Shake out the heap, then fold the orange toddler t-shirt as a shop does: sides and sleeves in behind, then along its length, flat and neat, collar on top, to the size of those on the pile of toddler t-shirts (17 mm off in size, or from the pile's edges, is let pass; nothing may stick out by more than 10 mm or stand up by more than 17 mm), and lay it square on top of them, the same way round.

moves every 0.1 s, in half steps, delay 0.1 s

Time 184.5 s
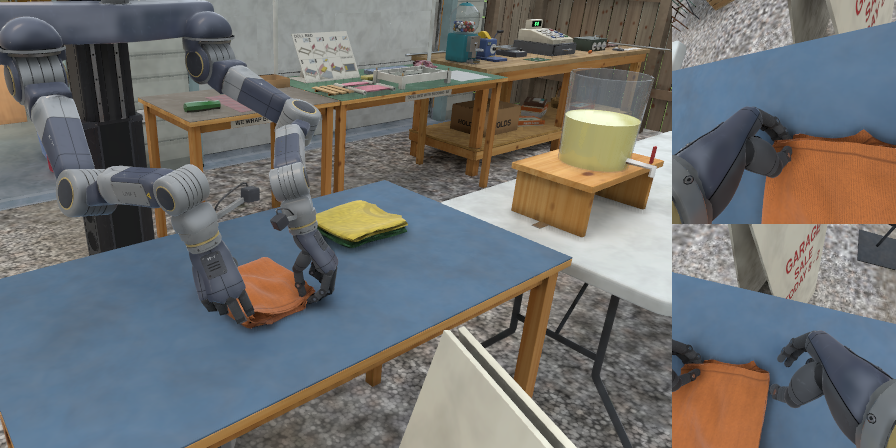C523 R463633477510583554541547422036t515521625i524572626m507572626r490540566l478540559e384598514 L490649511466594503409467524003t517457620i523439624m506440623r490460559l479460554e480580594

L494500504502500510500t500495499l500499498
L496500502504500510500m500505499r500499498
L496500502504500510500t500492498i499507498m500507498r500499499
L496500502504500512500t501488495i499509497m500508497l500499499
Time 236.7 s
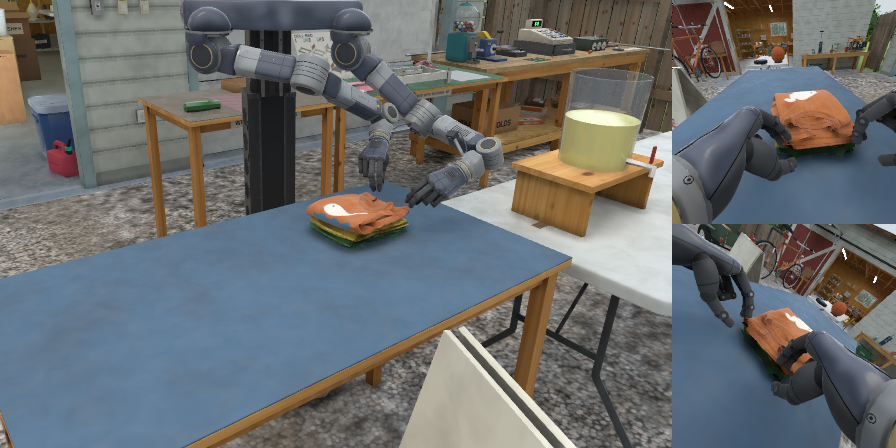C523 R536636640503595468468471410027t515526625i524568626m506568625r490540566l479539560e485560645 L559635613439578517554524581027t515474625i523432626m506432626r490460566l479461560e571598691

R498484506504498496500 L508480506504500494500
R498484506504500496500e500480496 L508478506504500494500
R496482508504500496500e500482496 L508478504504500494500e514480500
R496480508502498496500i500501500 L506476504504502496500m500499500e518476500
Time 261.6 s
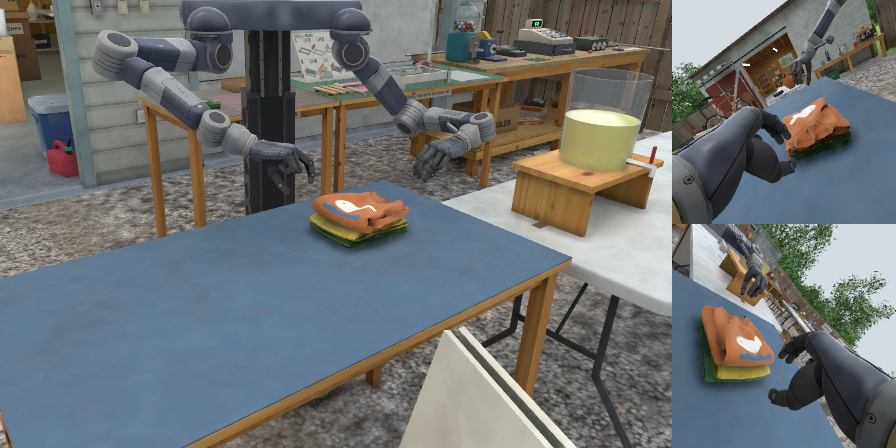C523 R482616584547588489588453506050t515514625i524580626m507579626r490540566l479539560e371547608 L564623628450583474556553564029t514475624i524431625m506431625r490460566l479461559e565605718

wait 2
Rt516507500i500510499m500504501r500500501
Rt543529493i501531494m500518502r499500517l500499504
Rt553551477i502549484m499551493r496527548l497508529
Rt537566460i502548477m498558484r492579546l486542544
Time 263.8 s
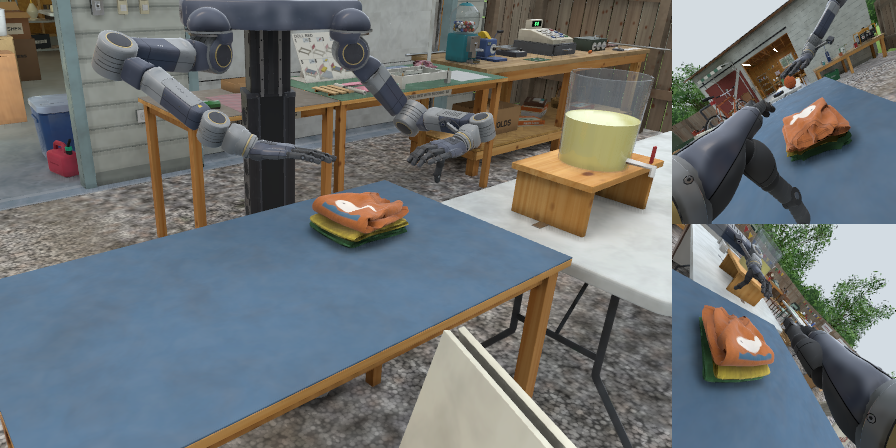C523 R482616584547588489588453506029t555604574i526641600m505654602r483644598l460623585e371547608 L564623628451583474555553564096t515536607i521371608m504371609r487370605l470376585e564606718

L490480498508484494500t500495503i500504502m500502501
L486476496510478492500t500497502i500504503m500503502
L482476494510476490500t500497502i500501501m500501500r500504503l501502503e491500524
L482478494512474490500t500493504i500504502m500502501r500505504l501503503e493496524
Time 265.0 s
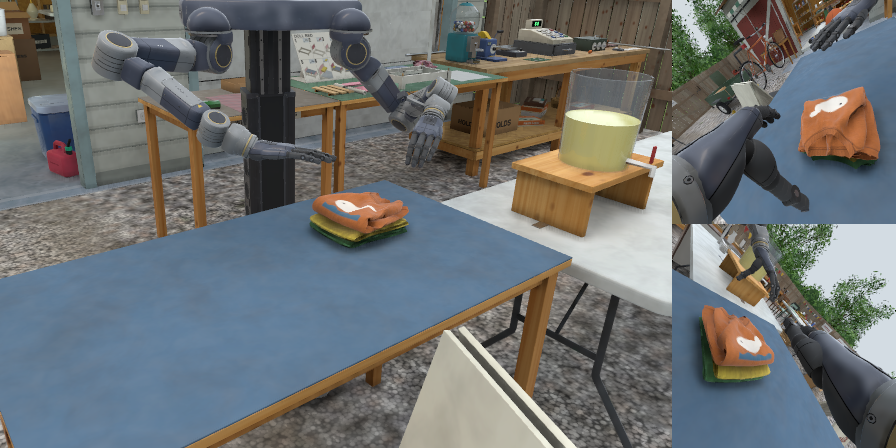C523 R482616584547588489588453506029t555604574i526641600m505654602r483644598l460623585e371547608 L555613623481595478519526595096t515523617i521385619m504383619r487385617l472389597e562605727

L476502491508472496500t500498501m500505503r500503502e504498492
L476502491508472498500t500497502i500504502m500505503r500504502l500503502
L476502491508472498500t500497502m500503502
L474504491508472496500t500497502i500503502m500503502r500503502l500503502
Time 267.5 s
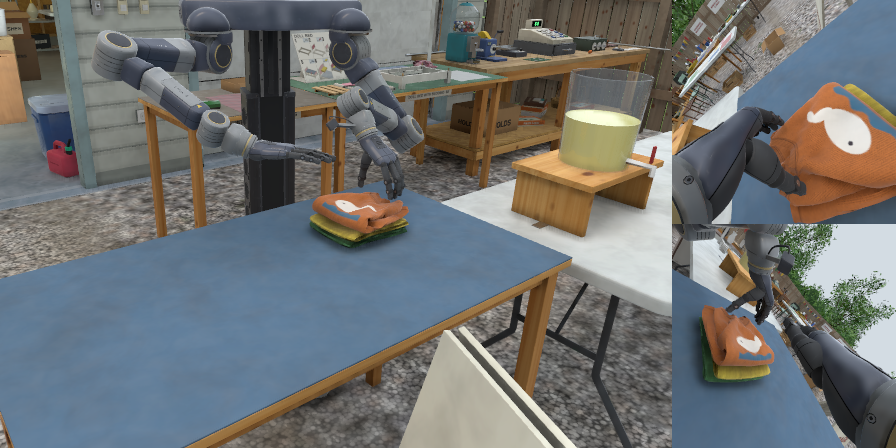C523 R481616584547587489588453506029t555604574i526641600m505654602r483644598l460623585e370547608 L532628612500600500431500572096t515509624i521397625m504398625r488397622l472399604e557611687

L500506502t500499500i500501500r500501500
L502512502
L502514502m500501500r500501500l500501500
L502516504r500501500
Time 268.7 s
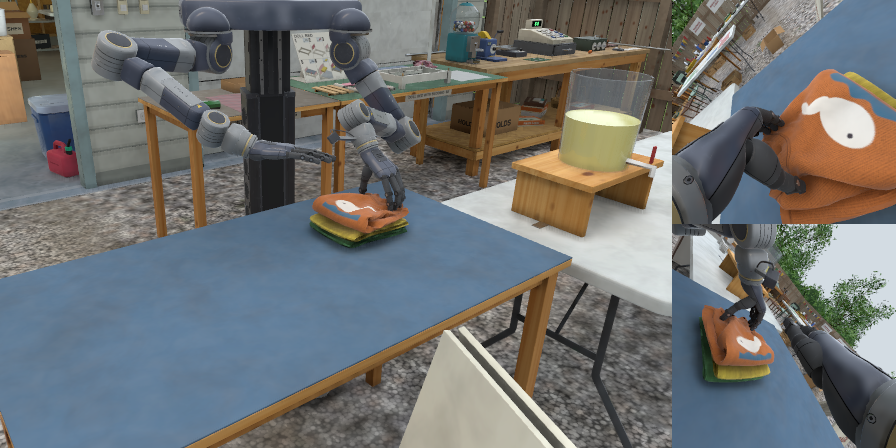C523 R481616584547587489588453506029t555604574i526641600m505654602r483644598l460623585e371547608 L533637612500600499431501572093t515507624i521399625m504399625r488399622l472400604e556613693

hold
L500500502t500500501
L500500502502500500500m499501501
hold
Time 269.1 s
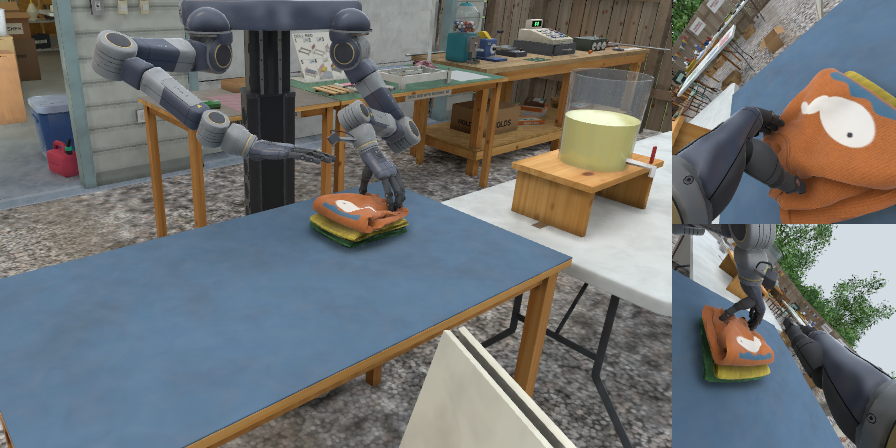C523 R481616584547587489588453506029t555604574i526641600m505654602r483644598l460623585e371547608 L533637612500600500431500572093t515507625i521399625m504399625r488399622l472400604e556613693

hold
Lt500501499i500499500m500499500r500499500l500499499
L502502504t500503499i500497500m500497500r500497500l500497499
Lm500497500
Lt499503499i500498500m500496500r500497500
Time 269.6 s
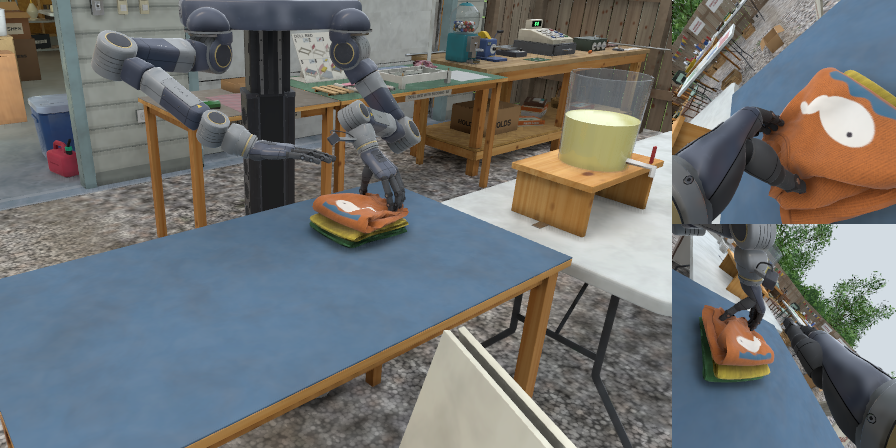C523 R481616584547587489588453506029t555604574i526642600m505654602r483644598l460623585e370547608 L533637613500600500431500572096t515509624i521396625m504397626r488396622l472397603e556613694

L502500504t500504499i500498500m500496500r500497500l500498499
Lm500495499r500497500
L502502504t500503499i500497499m500495499r500497499l500498499
Li500497499m500495498r500498499l500498499
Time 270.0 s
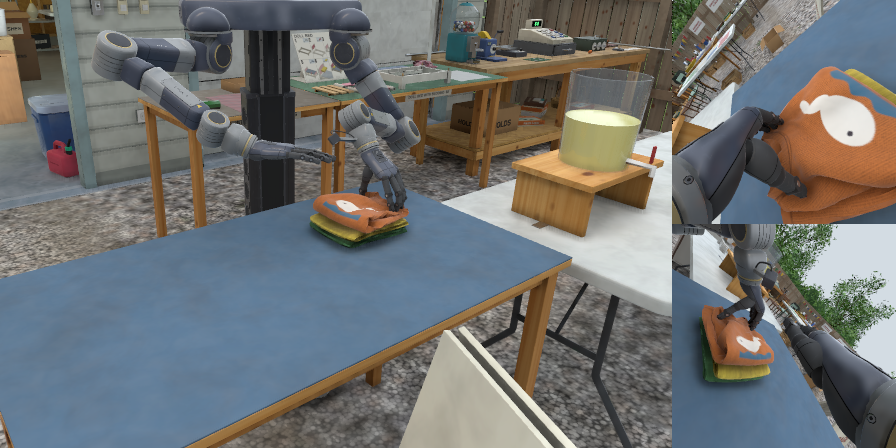C523 R481616584547587489588453506029t555604574i526642600m505654602r483644598l460623585e371547608 L533637613500600500431500572096t515513623i521395624m504393625r488393622l472395602e556613694

L502502504t500503499i500497499m500495498r500497498l500497498
Lt500505497i500497498m500494497r500496498l500496497
L502500504t500505497i500496498
L502500504t499504497i500496497m500497498l500497498
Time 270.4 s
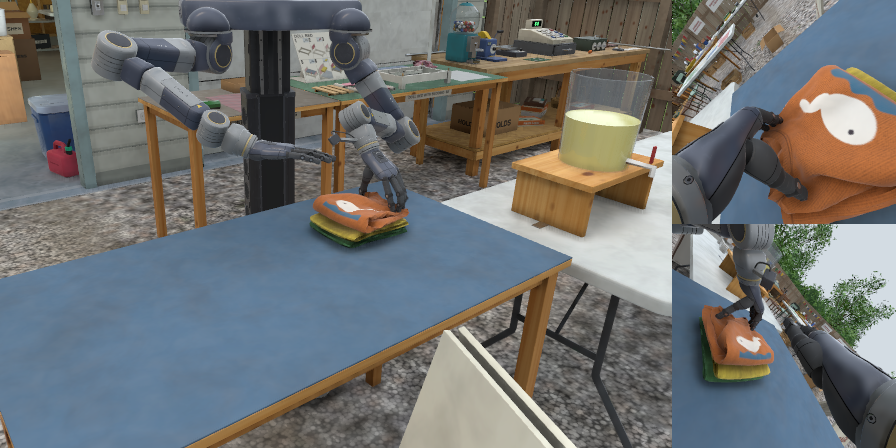C523 R481616584547587489588453506029t555604574i526642599m505654602r483644598l460623585e371547608 L534638613500600500431500572096t516516621i521392623m504387622r488389619l472393601e556613695

Lt499501499i500495496m500501500l499496497
Li500495495m500503501l499497498
Lt500499501i500496495l500499499
Li500499499m500501500r500502501l500502501
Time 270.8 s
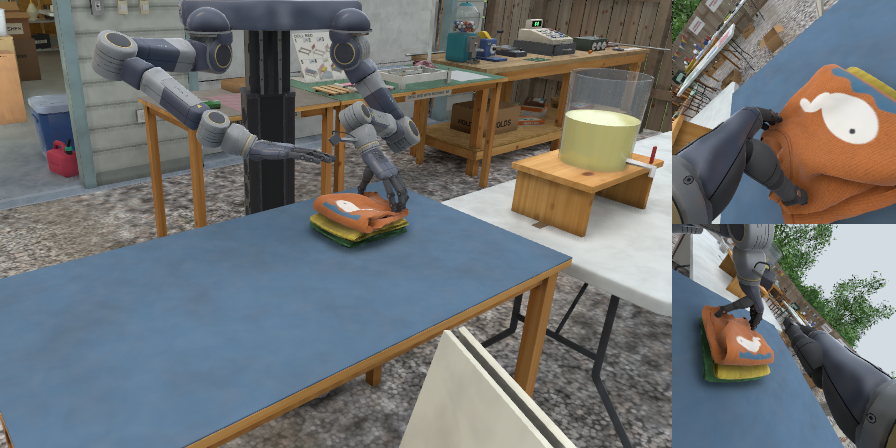C523 R481616584547587489588453506029t555604574i526642599m505654602r483644598l460623585e371547608 L534638613500600500431500572096t515518620i521389620m504387622r488388619l472391599e556613695

Lt500493502i500505503m500502500r500505503l500505503
Lt500485503i500510505m500505500
Lt500481504i500512505m500506501
Lt500485503
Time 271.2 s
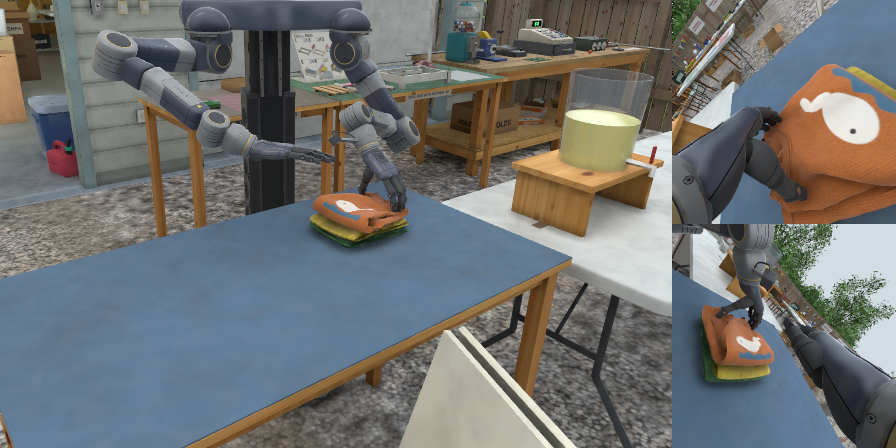C523 R481616584547587489588453506029t555604574i526642599m505654602r483644598l460623585e371547608 L534638613500600500431500572096t515508622i521394623m504390622r488392622l473399604e556613695

Lt500490503i500508504m500506503r500503500l499498499
Lt500498501i500504502m500504502r500505500l500499500
Lt500504500i500501501m500502502
Lt500506500m500501501r500504500l500501501
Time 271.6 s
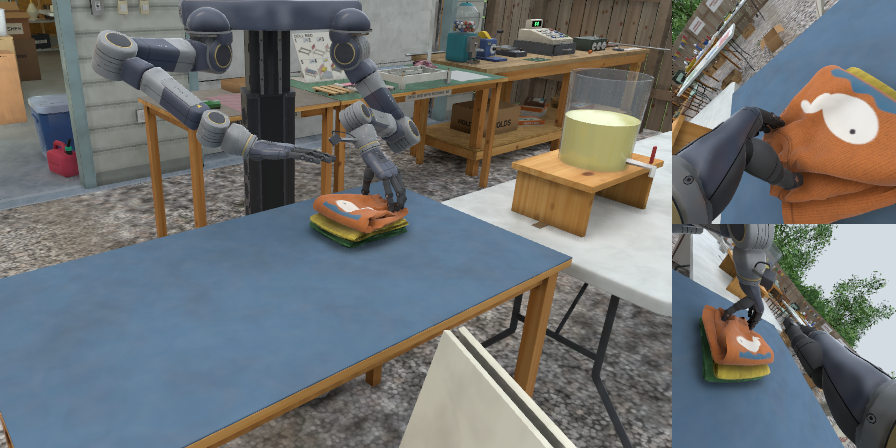C523 R481616584547587489588453506029t555604574i526642599m505654602r483644598l460623585e371547608 L534638613500600500431500572085t515499625i521402627m504395625r488397622l472399604e556613695

L500502502t500501501i500503500m500506501r500509500l500506503
Ri500502497 Lt500501500i500503499
Lt500501500i500502499
Li500500499m500502500
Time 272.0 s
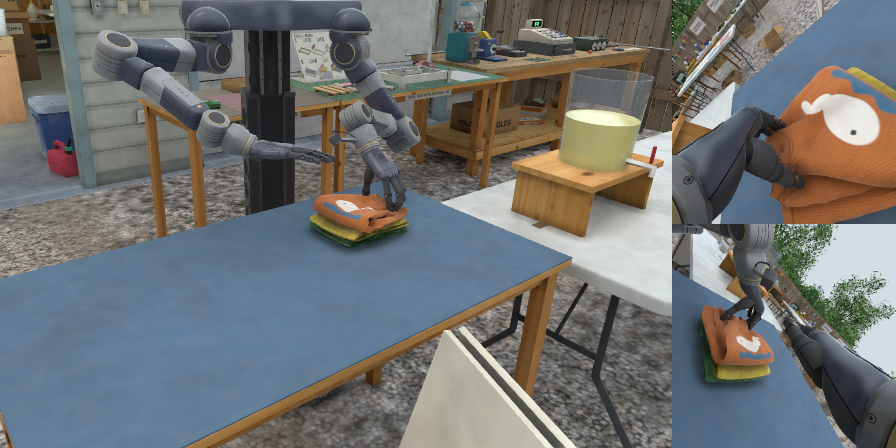C523 R481616584547587489588453506029t555604574i526642600m505654602r483644598l460623585e371547608 L534638613501600500431500572085t515502626i521403626m504400625r488405622l472404607e556613695

Lt500502500
Lt500502499
hold
Lt500502499
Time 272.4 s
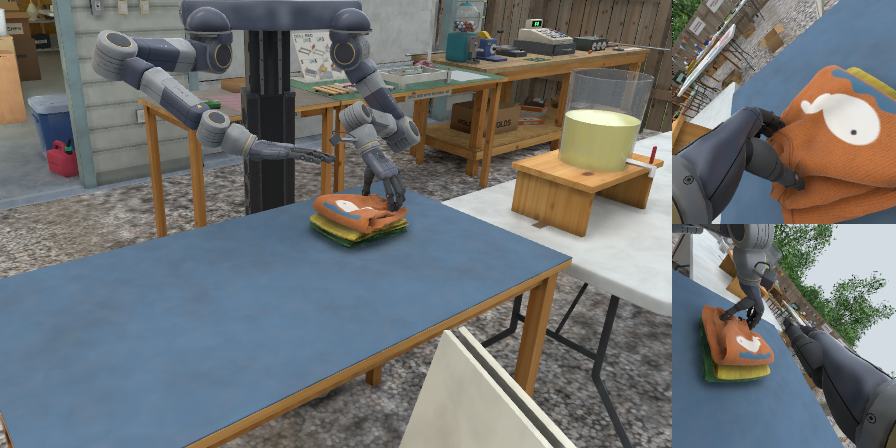C523 R481616584547587489588453506029t555604574i526641600m505654602r483644598l460623585e371547608 L534638613500600500431500572087t515503625i521402626m504400625r488406622l472405607e556613695

hold
Lm500501500
L500502504t500504499i500497499m500498499r500497499l500497499
L500502506500502500500t500503500i500497500m500499500r500495500l500496498
L500504506t500511496i500488496m500490498r500486498l500489494
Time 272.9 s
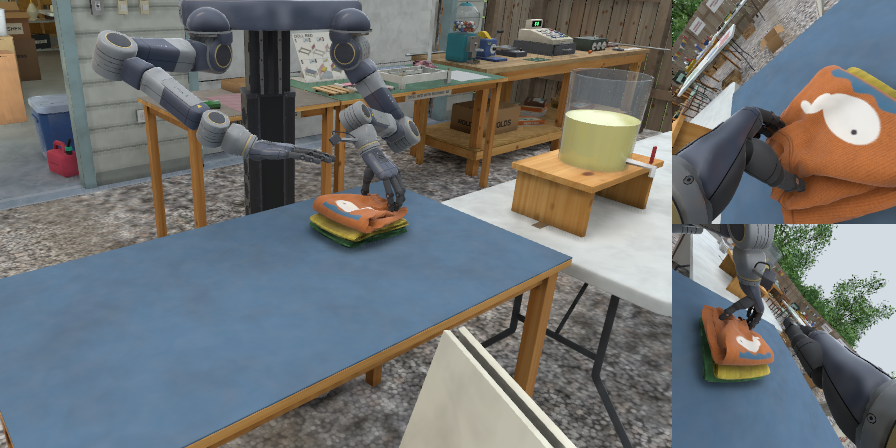C523 R481616584547587489588453506029t555604574i526641600m505654602r483644598l460623585e371547608 L534638614501600500431500573093t515507624i521400625m504398625r488403621l472403606e556613696

L502504504498502500500t500508497i500493498m500499500r500494500l500493496
L502502504t500508496i500490496m500491498r500489497l499489493
L502502506500504500500t500506497i500495498m500495499r500495499l499496497
Lt500511494i500487493m500486494r500488494l499488492
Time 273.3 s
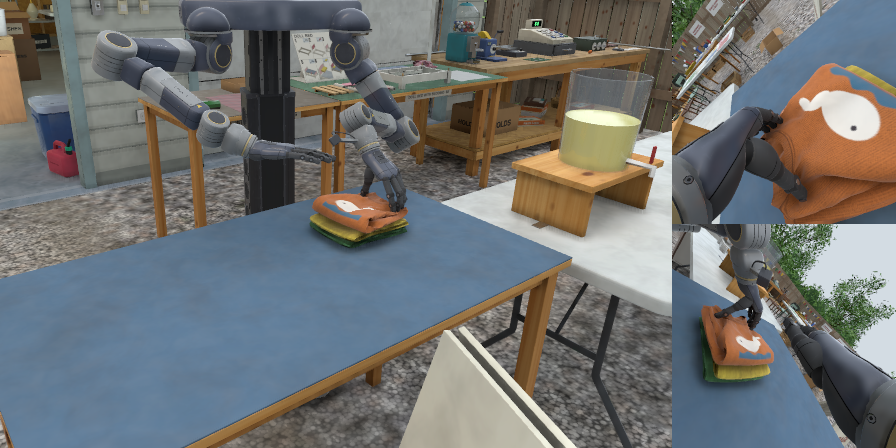C523 R481616584547587489588453506029t555604574i526641600m505654602r483644598l460623585e371547608 L534639614501600499432501574096t515516621i521391622m504391624r488392620l473396602e556614698

L502502504500502500500t500508496i500496498m500496499r500499500l499496498
L500502504498502500500t499512493i500492495m500493495r500493496l499491493
L500502506498502500500t500504497i500504502m500504501r500501501l500499499
L502502506500502500500t500504496i500497497m500496496r500493495l501495496
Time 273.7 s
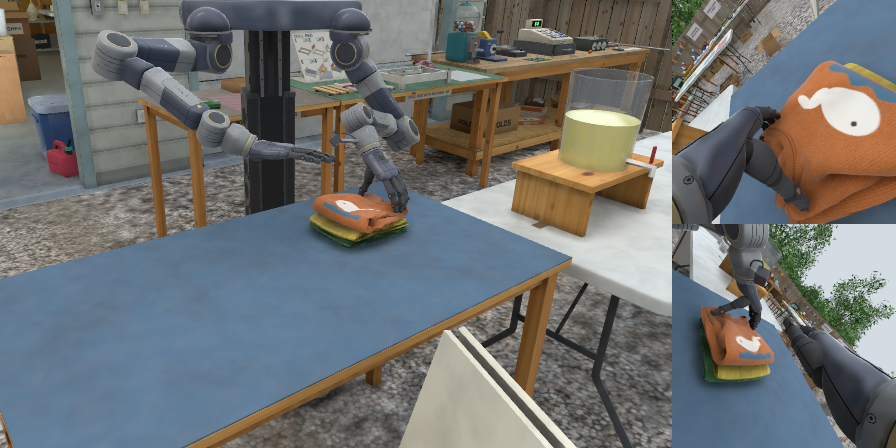C523 R481616584547587489588453506029t555604574i526641600m505654602r483644598l460623585e371547608 L534639615501600499434502575096t515529614i521382618m504383619r488384616l472389598e556614699

L502502504500504500500t500499500
L500500504t500498500m500496497l500495496
Lt500498501l499495496
Li500502501m500502501r500505504l499502502
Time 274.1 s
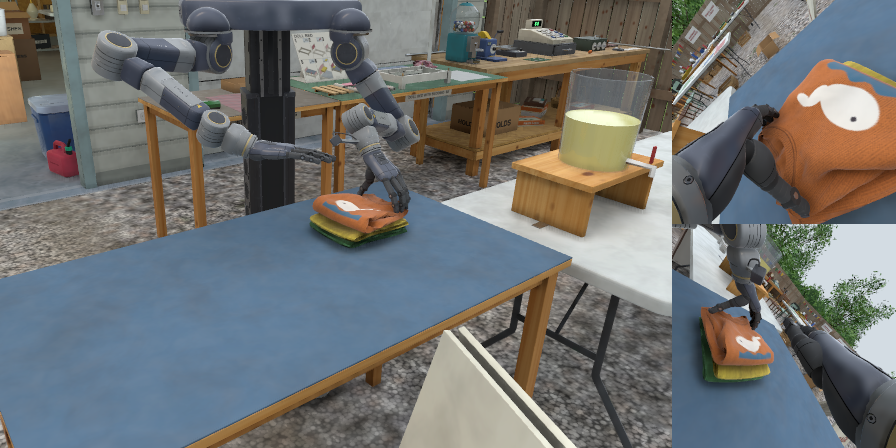C523 R481616584547587489588453506029t555604574i526641600m505654602r483644598l460623585e371547608 L534640615501600499436501576096t515527614i521381616m504380617r488380613l473386595e556614700

Lt500496502i500505502m500503501r500507505l499504504
Li500505503m500503502l500505504
R506502504502504498500 Lr500504502
R512506504502510498500 Lt500499500i500501501r500502501
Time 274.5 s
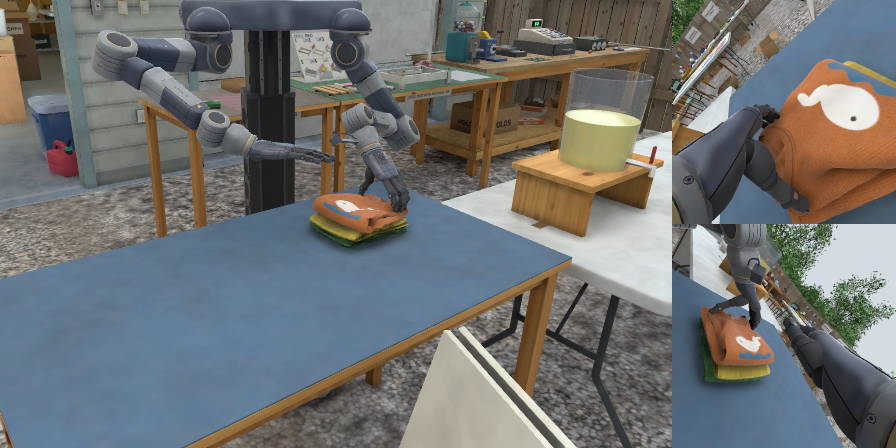C523 R482616584547587489588453506029t555604574i526641600m505654602r483644598l460623585e370548608 L534639615501600499435501576096t515524616i521385618m504382618r488386617l472389598e556614700

R520512507502516498500 Lm500502501r500502502l500502501
R526518509502520498500 Li500501501m500502501r500503502
R530520509504522498500 Lt500501500l500502501
R530520509504524498500
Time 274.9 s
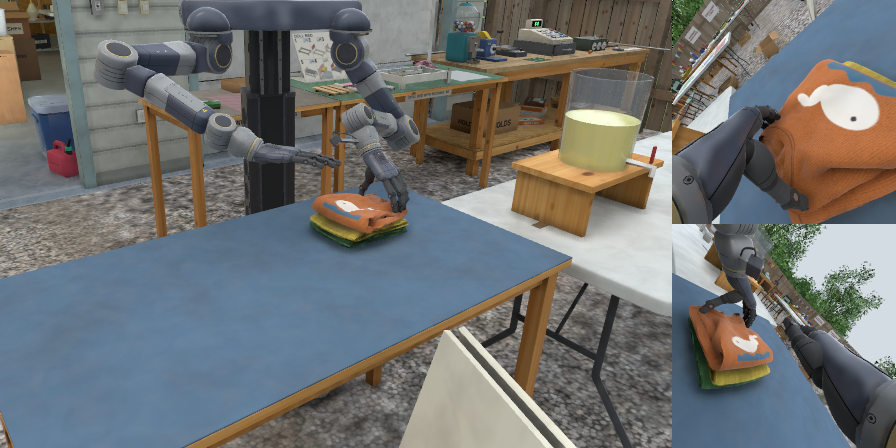C523 R486619585547587485587452493029t555604574i526641600m505654602r483644598l460623585e371556607 L534639615501600499435501576096t515523616i521385619m504384619r488389619l472392599e556614700

R530522507502526496500
R530522507502524496500 L500500502l500500501
R530524509504524498500
R530524509502524498500
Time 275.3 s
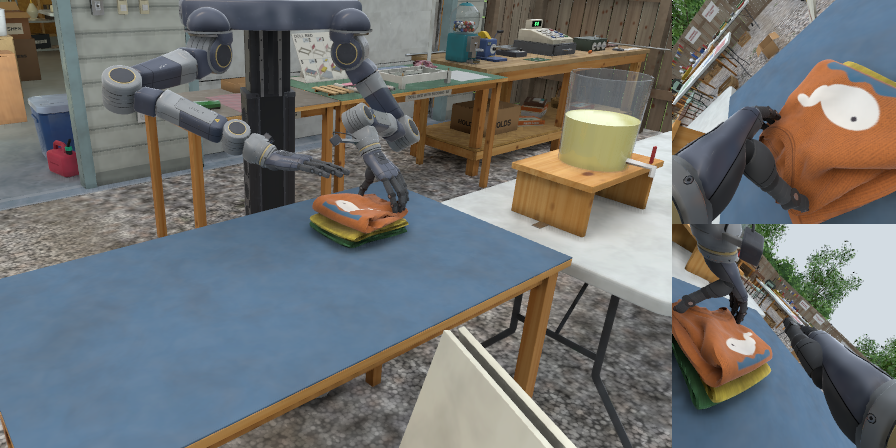C523 R493624585545587479583450475029t555604574i526641600m505654602r483644598l460623585e374573609 L534639615501600499435501576096t515524616i521386619m504385619r488389620l472392600e556614700

R530526507502524496500
R530524507502524496500
R532526509502524498500e541582529
R536526509500524498500e549580531
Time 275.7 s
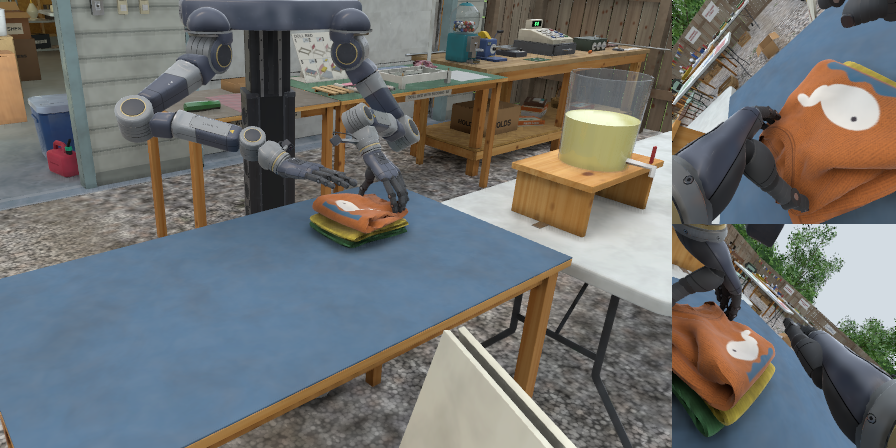C523 R500630587543586473576450459029t555604574i526641600m505654602r483644598l460623585e381593615 L534639615501600499435501576096t515524616i521386619m504385619r488389620l472392600e556614700

R534526507500526496500e551578539
R530528507500526496500e551572543
R524532507500524498500e549564547
R518534506502522498500e543556549
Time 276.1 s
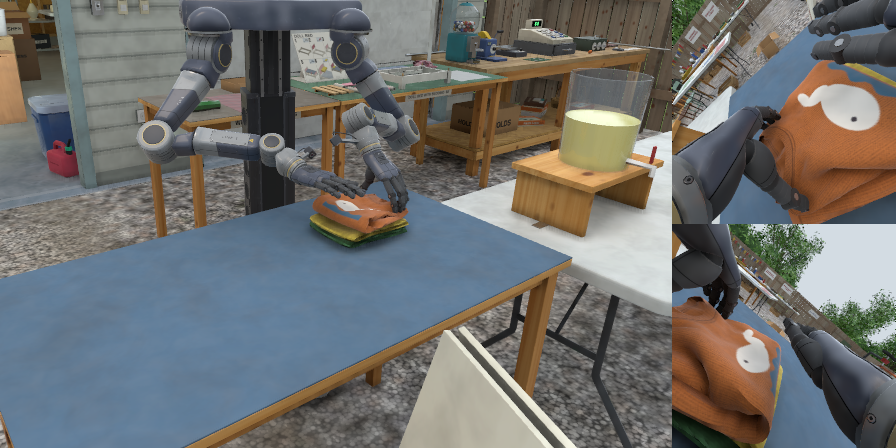C523 R507637588539586466566449445029t555604574i526641600m505654602r483644598l460623585e392608624 L534640615501600499435501576096t515524616i521386619m504385619r488389620l472392600e556614700

R510536504502516498500e527538541
R502540502500508498500e513524528
R498540502
R498540502
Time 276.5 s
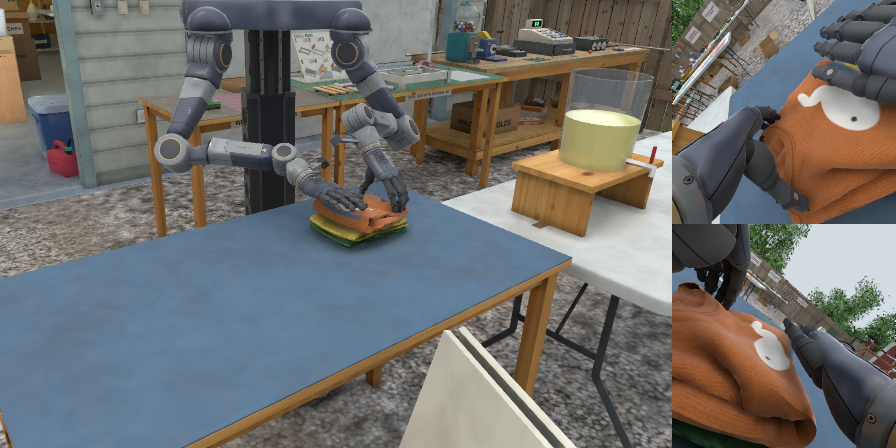C523 R509645588536586463559448438029t555604574i526642600m505654602r483644598l460623585e396615632 L535640615501600499435501576096t515524616i521386619m504385619r488389620l472392600e556614700

R500532502
R500522502
R498510502
hold
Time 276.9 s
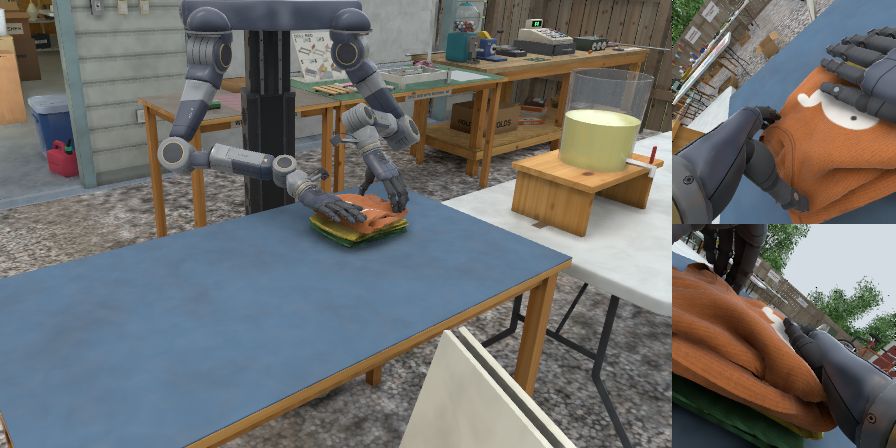C523 R509652588536586463559448438029t555604574i526642600m505654602r483644598l460623585e396617635 L534640615501600499435501576096t515524616i521386619m504385619r488389620l472392600e556614700

hold
hold
R498500500
R498502500
R498504500500500502500
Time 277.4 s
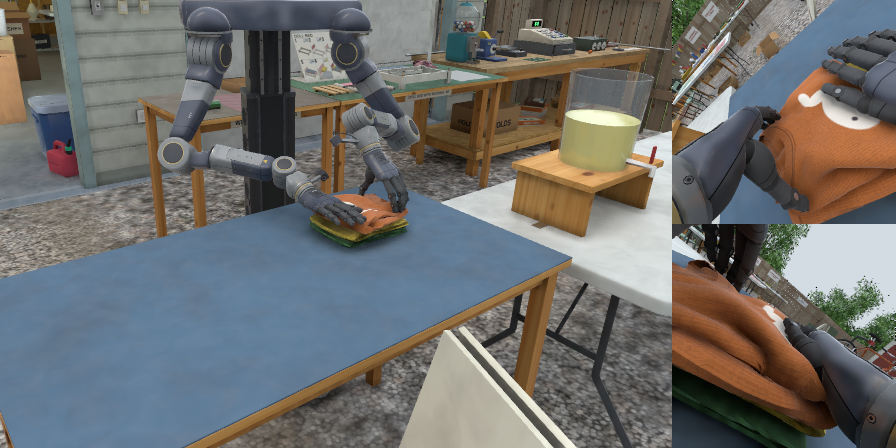C523 R509652588536586463559449438029t555604574i526642599m505654602r483644598l460623585e396617635 L534640615501600499435501576096t515524616i521386619m504385619r488389620l472392600e556614700

R498504500t500501500
R498504500
R498504500502500500500
R496504500t501500500
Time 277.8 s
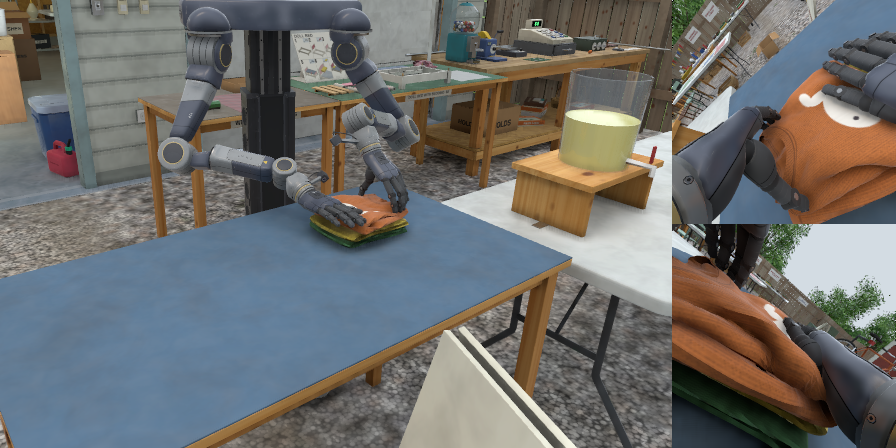C523 R508653588535586464560450438029t555604574i526642599m505654602r483644598l460623585e396617635 L534640615501600499435501576096t515524616i521386619m504385619r488389620l472392600e556614700

R496504500t500500499i501502497
Rt499500500i501503496
R498504500500500502500t499500500
R496504500i500503495
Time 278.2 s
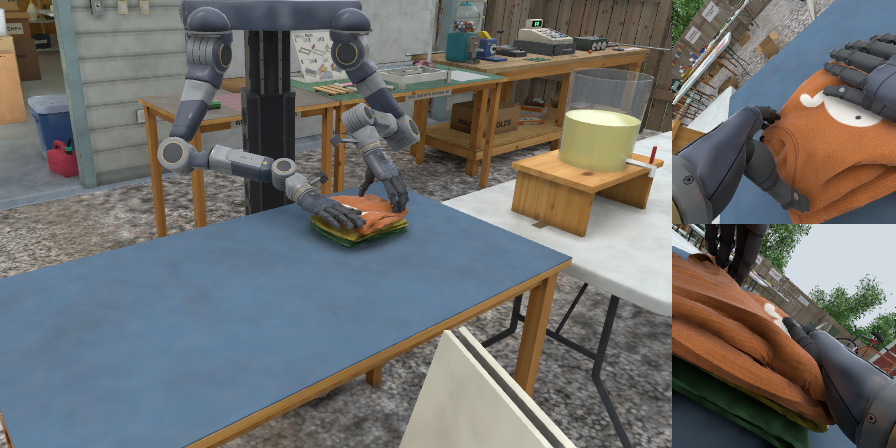C523 R508654588535587464560450438029t556604574i527642598m505654602r483644598l460623585e396617635 L534640615501600499435501576096t515524616i521386619m504385619r488389620l472392600e556614700

R496504500t499500501
R498504502502500500500t500500501i500503495
Ri500503495
Ri500503494
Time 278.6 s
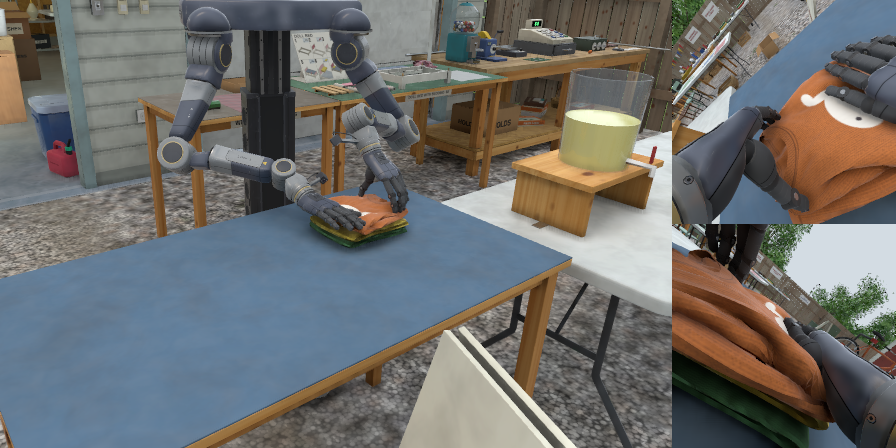C523 R508655588534587465561451437030t556604574i527644597m505654602r483644598l460623585e396617634 L534640615501600499435501576096t515524616i521386619m504385619r488389620l472392600e556614700

Ri500503493
Ri501504491
Ri500502495
Ri500499503
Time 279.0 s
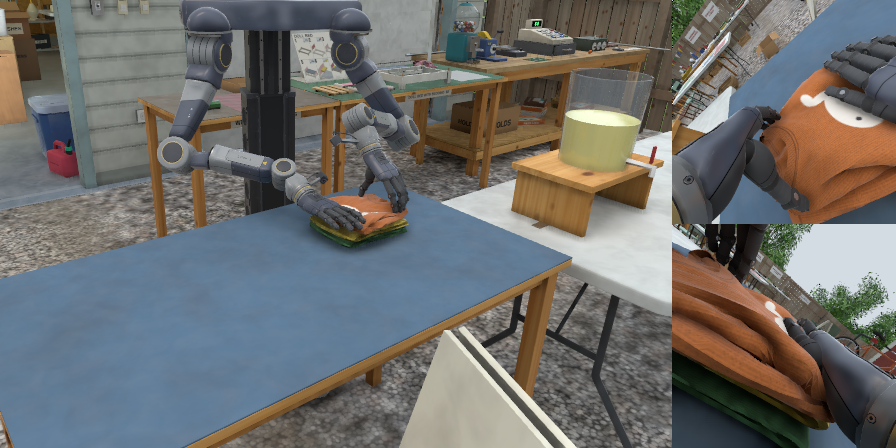C523 R508655588534587465561451437031t556604574i527647590m505654602r483644598l460623585e396617634 L534640615501600499435501576096t515524616i521386619m504385619r488389620l472392600e556614700

hold
Ri500498504 L500498502
Ri500497504 L500494502
L498488500
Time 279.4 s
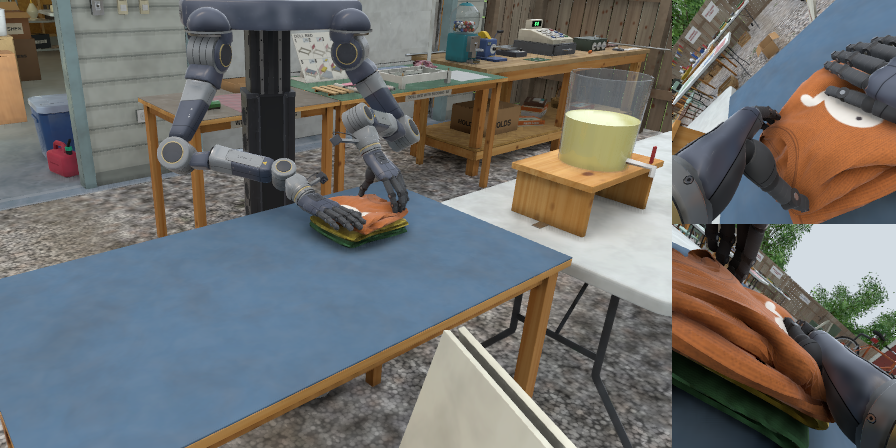C523 R508655588534587465561451437030t556604574i527645595m505654602r483644598l460623585e396617634 L535639616501600499435501576096t515524616i521386619m504385619r488389620l472392600e556614700

R500502500 L498480500
L500476502
R498504502 L498476502i500497498m500497499r500498499l500497498
R498504502 L498476502t500501500i500495497m500496498r500491494l500493495
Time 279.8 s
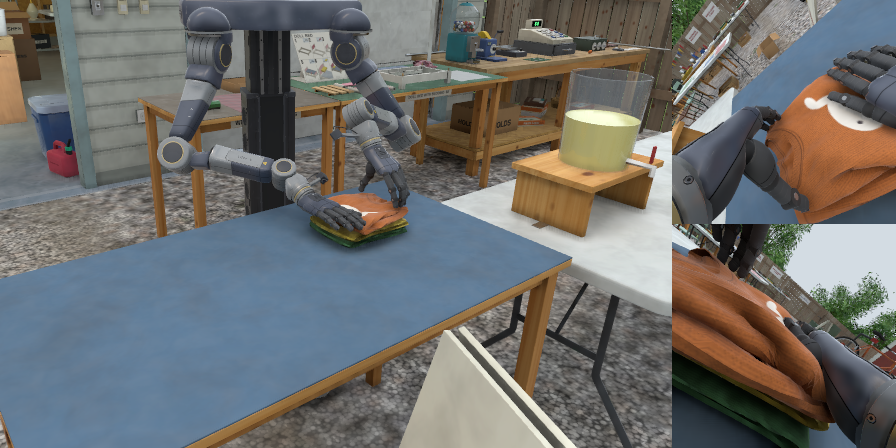C523 R508655588534587465560451437030t556604574i527644597m505654602r483644598l460623585e396617634 L535634616501600499435501576096t515524616i521386619m504384619r488389620l472392600e557613698

L500476502498502500500
R498502500 L502476504496504500500t500498501i500500501m500501500r500496497e510490498
L502476506496504502500t500496502i500503502
R496504498i499499500 L502476506494506504500t500499500i500503501m500501500l500501501
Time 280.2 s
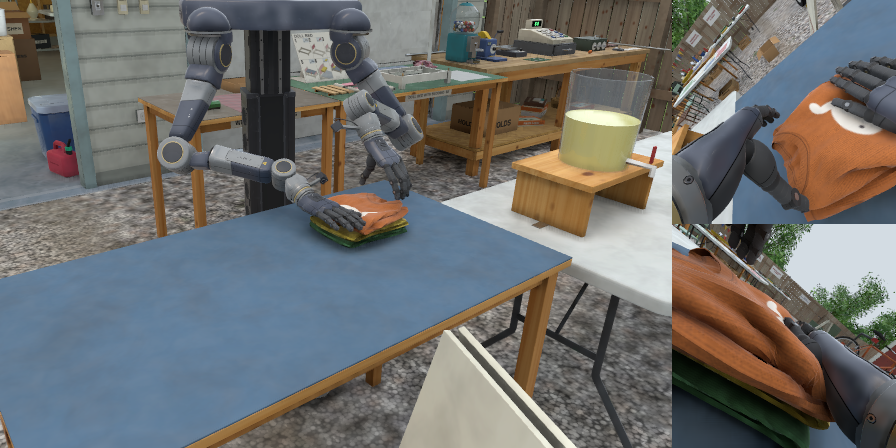C523 R508655588534587465561451437030t556604574i527644597m505654602r483644598l460623585e396617634 L535629616500600497437503578096t515523617i521383618m504383618r488382615l472387596e559612698

R494504496 L504478508494506504500t500497501i500503501m500503502r500503502
R492502496 L506478512494506502500t500494502i500505502m500501500r500505503l500503502
R492502496t499499501 L506478512494506502500t500501500i500499500m500499500r500502501l499500500
R492504496 L506478512496506502500t500498502i500503502m500504503r500504503l500503502
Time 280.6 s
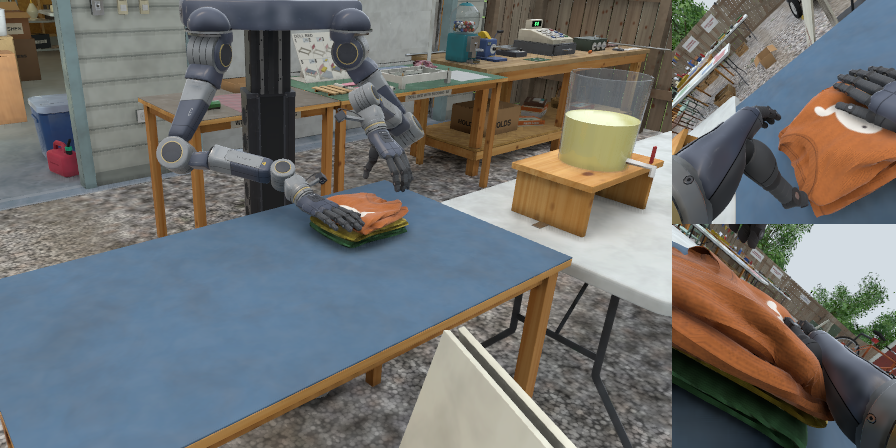C523 R507655587534587465561451437030t556604574i526643596m505654602r483644598l460623585e395616634 L536624618498600492441505580096t515519618i521387620m504384619r488386617l472389598e559611702

R492504494 L508480514496506502500t500499502i500502502m500503503l500503502
R492502496i500500501 L506482512494506504500i500505503m500505503r500504503
R492502496t499500500 L504488510t500498501m500504502
Rt499501500 L502492508498502500500t500494502i500503501m500502501l500501501
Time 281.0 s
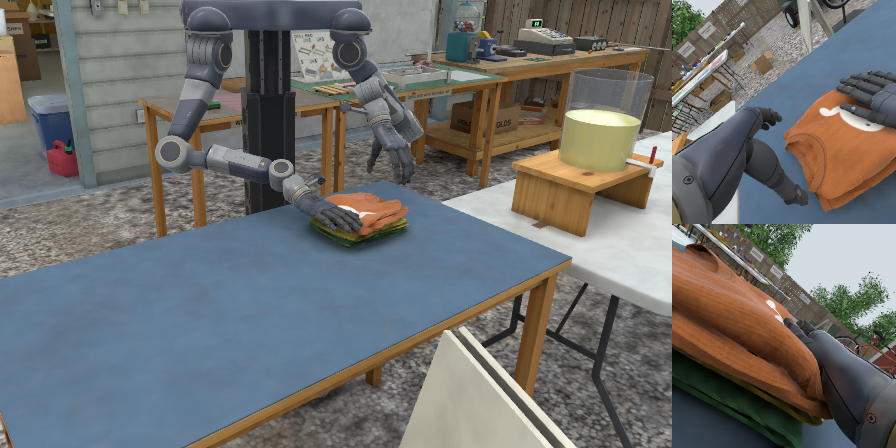C523 R506655586534587465561451437030t556603575i526644597m505654602r483644598l460623585e395616634 L538621620495599489444507582096t515518620i521390622m504388622r488390620l472392600e560611707

Rt498501500 Lt500486504i500506502m500503501
Lt500499501i500499500m500499500
Rt499501500i501500500 Lt500495501i500503501m500502500
Lt500507498i500498499m500500501
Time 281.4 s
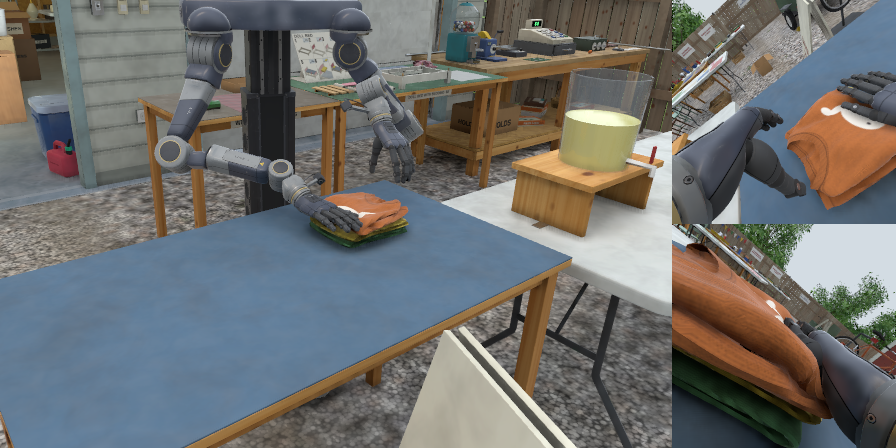C523 R506655586534587465561451437029t556604574i527643597m505654602r483644598l460623585e395616634 L538620621496599488444507583096t515511623i521393623m504390623r488390620l472393600e560611708

Lt500504499
hold
Rt500500501i499500500
hold
Rt498500501
R496504500500500500500
